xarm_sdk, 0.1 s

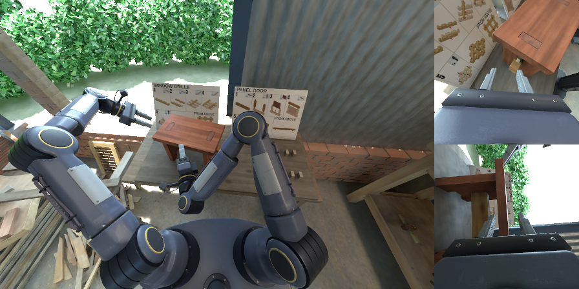R 417 138 216, 97 24 1, -1 1 100, 50. L 601 330 222, 16 -69 -71, -97 -23 0, 44. Base. Camera 49 1 719, 62 -2 -78, -2 -100 0
right.set_servo_cartesian([417.5, 138.1, 216.1, 89.3, 0.6, 104.1])
right.set_gripper_position(386)
left.set_servo_cartesian([601.0, 329.9, 221.8, -179.6, -45.1, -77.1])
left.set_gripper_position(340)
base.move(0.0, 0.0, 0.0)

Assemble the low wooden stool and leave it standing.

right.set_servo_cartesian([408.8, 169.8, 247.3, 89.3, 0.6, 112.1])
left.set_servo_cartesian([601.1, 329.9, 221.8, -179.6, -45.1, -77.1])
